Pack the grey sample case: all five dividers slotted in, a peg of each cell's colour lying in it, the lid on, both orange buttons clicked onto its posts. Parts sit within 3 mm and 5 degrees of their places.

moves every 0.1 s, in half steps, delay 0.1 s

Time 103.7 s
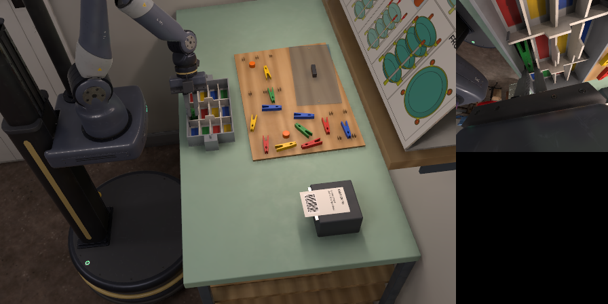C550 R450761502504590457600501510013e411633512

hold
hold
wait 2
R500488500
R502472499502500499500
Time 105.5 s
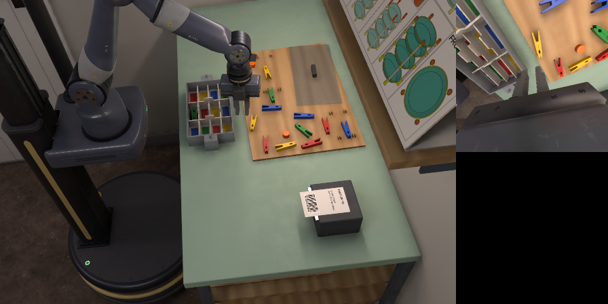C550 R491750488499600495599500486017e423637497

R523550492506504498500
R508534497
R500516500
hold
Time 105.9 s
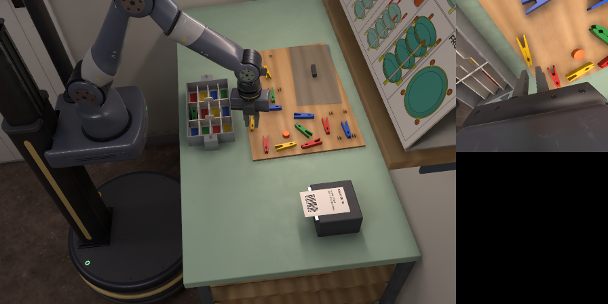C550 R496759487500600500599500483017e433644494

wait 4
R497498499
hold
hold
hold
R496506501
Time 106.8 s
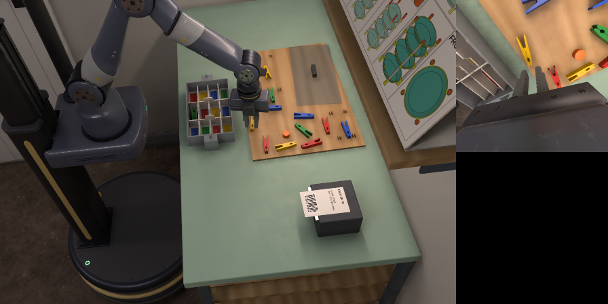C550 R496760487500600499599500483017e433644494

R496516500502500499500
R497526499
R497530499
R498524501
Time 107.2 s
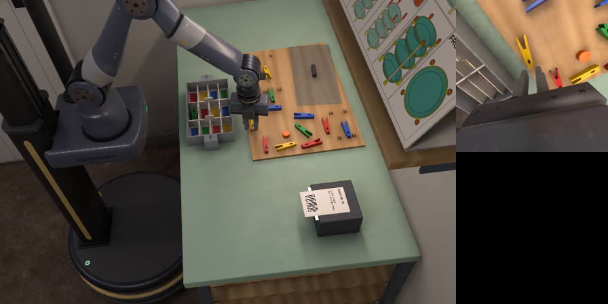C550 R495763487500600500599500483017e435645493

R498518501
hold
hold
R499498498500500500497
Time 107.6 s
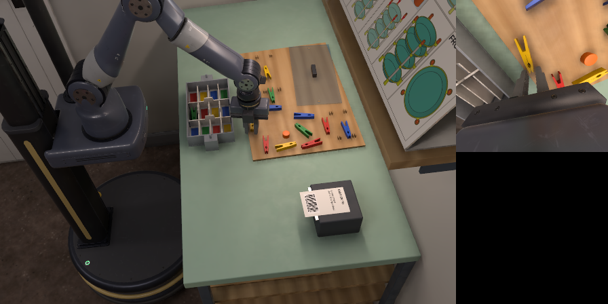C550 R495767487500600500599500483017e437647493

hold
R497500499500500500497
hold
R498498501500500500497
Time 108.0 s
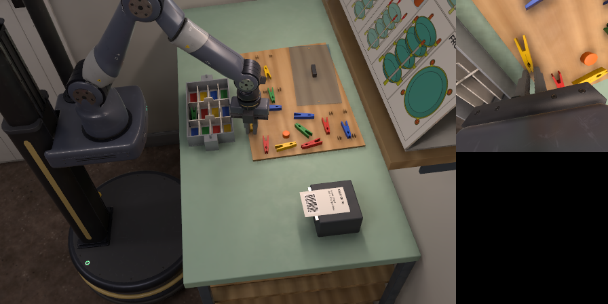C550 R495768487500600500599500483012e437647493

hold
hold
hold
R499488498
R497472499
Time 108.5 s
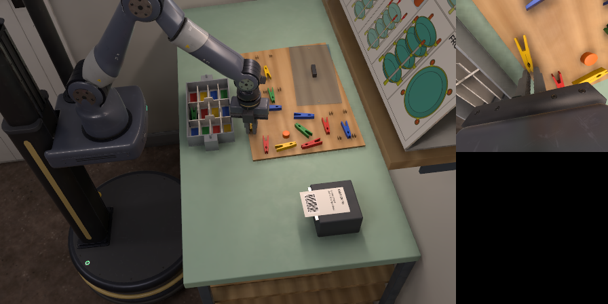C550 R495767487500600500599500483010e437647493

R491452499496498500500
R482438498490494502500
R470442494482490502500
R459458492475488503500
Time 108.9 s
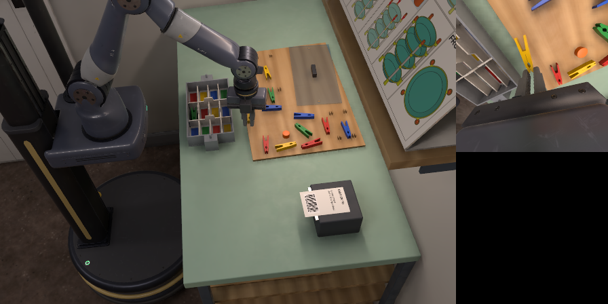C550 R493756486499600495599500486010e431642495

R452474492472486504500
R450480493469486503500
R452484492471486502500
R457486492473486501500
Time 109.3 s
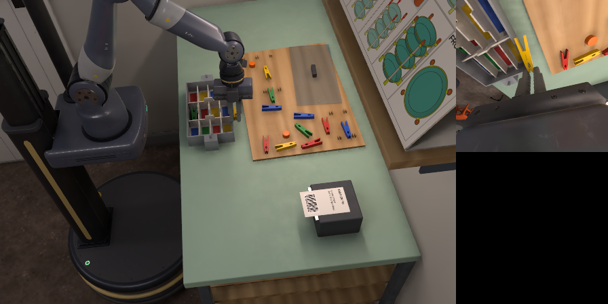C550 R483751485500596473600500497010e422637499

R466492493477490500500
R478498498485494499500
R490502497
hold
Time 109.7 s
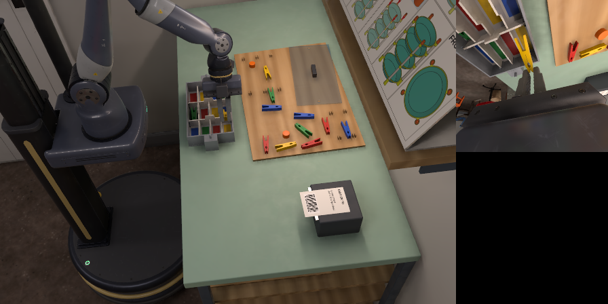C550 R476749484502591460600500504010e417634502

hold
hold
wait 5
R497506499498498501500
R497516499499498503500
